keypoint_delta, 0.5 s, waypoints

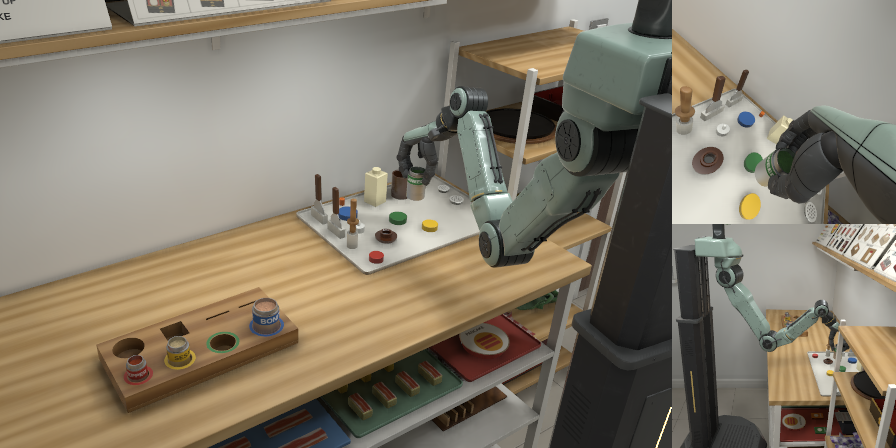R 222 773 1568, 0 100 1, -63 -1 77, 40, tips 19 25 149, 31 83 150, 8 84 149, -13 51 68. Base. Camera 928, 1 51 86, 100 -2 0

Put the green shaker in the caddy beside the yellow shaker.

R420496404495500514504501482t502520496i499489497m500491497r500500500 B500500500
